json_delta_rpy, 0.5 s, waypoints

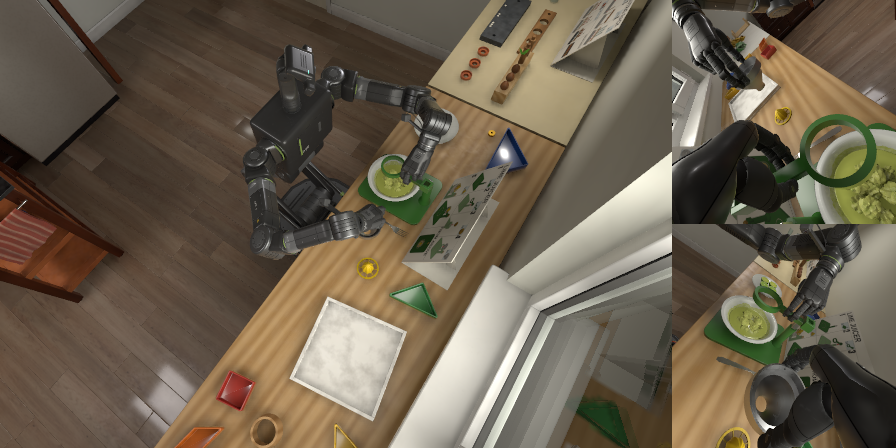R 494 -206 261, -1 0 -100, 15 99 0, 85, tips 15 -4 125, 23 97 125, 6 97 126, -10 43 56, -22 42 51. L 497 49 209, 1 0 -100, 1 100 0, 15, tips 15 -31 124, 24 -60 125, 6 -61 125, -10 -43 56, -22 -41 51. Base. Camera 772 -598 1387, -29 27 -92, 80 59 -8

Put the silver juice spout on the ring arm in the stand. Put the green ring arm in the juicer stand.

{"right": {"position": {"x": -0.5, "y": -1.5, "z": 0.3}, "rotation": {"roll": 0.1, "pitch": 0.0, "yaw": 0.0}, "grip": 0.74, "thumb": {"thumb_x": 0.3, "thumb_y": 19.1, "thumb_z": 1.9}, "index": {"index_x": -1.6, "index_y": -10.5, "index_z": 1.8}, "middle": {"middle_x": -0.2, "middle_y": -9.3, "middle_z": 0.0}, "ring": {"ring_x": -0.3, "ring_y": -0.6, "ring_z": -0.3}, "little": {"little_x": 0.4, "little_y": 0.0, "little_z": -0.1}}, "left": {"position": {"x": -2.4, "y": 17.5, "z": -6.0}, "rotation": {"roll": -0.1, "pitch": 0.9, "yaw": 1.5}, "grip": 0.01, "thumb": {"thumb_x": 2.2, "thumb_y": -21.2, "thumb_z": -7.1}, "index": {"index_x": -1.2, "index_y": 10.5, "index_z": -3.9}, "middle": {"middle_x": -0.5, "middle_y": 10.3, "middle_z": -4.6}, "ring": {"ring_x": -0.1, "ring_y": -0.2, "ring_z": -0.4}, "little": {"little_x": 0.4, "little_y": 0.0, "little_z": 0.1}}, "base": {"forward": 0.0, "left": -0.2, "turn_left": 0.0}}
